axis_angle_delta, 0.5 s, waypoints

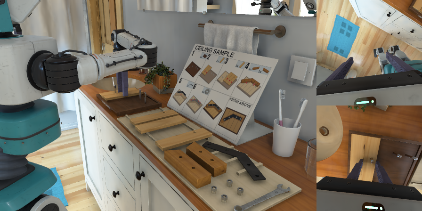R 536 -109 39, 0 0 -100, -57 -82 0, 49. L 290 300 223, 0 0 -100, 0 -100 0, 128. Base. Camera -497 -796 439, 84 41 -36, 43 -90 -1

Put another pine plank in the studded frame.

right position: 0.0 0.0 0.6; rotation: -0.01 0.31 0.95 0.1; gripper: 6.4
base: 0.0 0.0 0.0
